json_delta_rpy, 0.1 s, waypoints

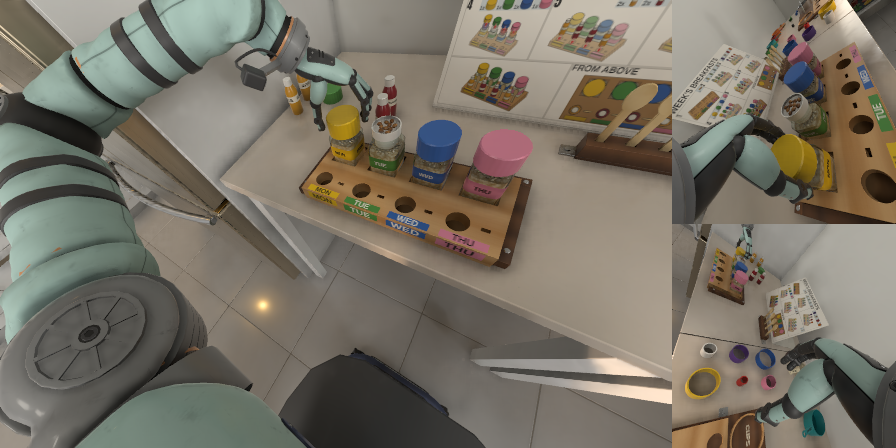R 505 -503 1091, 0 0 -100, 68 74 0, 64, tips 12 1 105, 18 78 105, 4 78 105. L 542 266 911, 0 1 -100, -61 79 1, 64, tips 13 -1 104, 18 -77 105, 3 -77 105. Base. Head 33 40. Camera 252 46 1151, 35 42 -84, 51 -84 -20

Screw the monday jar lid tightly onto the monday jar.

{"right": {"position": {"x": 0.0, "y": -0.3, "z": -0.1}, "grip": 0.80, "thumb": {"thumb_x": -0.5, "thumb_y": 0.2, "thumb_z": 0.1}, "index": {"index_x": 0.2, "index_y": 0.2, "index_z": 0.0}, "middle": {"middle_x": -0.9, "middle_y": 0.6, "middle_z": 0.0}}, "left": {"position": {"x": 0.6, "y": -0.4, "z": 0.1}, "rotation": {"roll": -0.5, "pitch": -0.1, "yaw": 50.8}, "thumb": {"thumb_x": -0.8, "thumb_y": 1.4, "thumb_z": -0.1}, "index": {"index_x": 0.0, "index_y": -0.2, "index_z": 0.0}, "middle": {"middle_x": 0.0, "middle_y": -0.2, "middle_z": 0.0}}, "base": {"forward": -0.2, "left": -0.1, "turn_left": 0.0}, "head": {"pan": -0.4, "tilt": 0.0}}
